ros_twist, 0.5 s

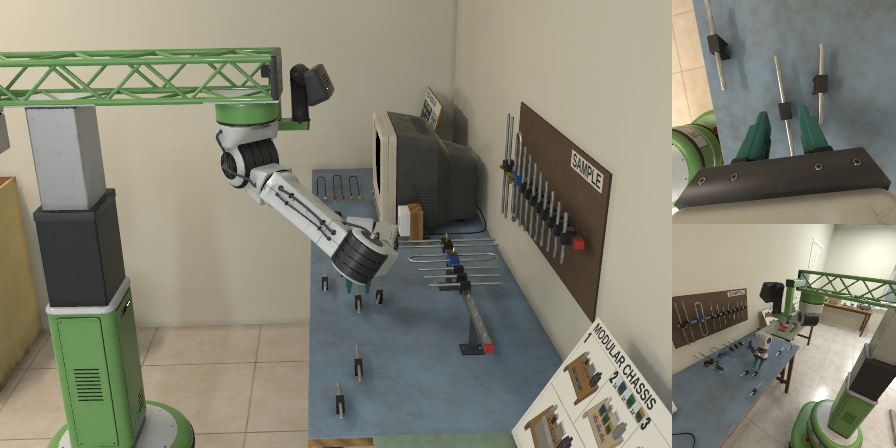R 586 183 70, 0 44 -90, 100 1 0, 38. Base. Camera 540 -1680 978, -1 93 -36, 100 0 -2

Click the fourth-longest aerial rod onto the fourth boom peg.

twist: {linear: {x: 0.000, y: 0.021, z: -0.066}, angular: {x: 0.00, y: 0.01, z: 0.03}}
gripper: {position: 0.038}
cmd_vel: {linear: {x: 0.000, y: 0.000}, angular: {z: 0.000}}
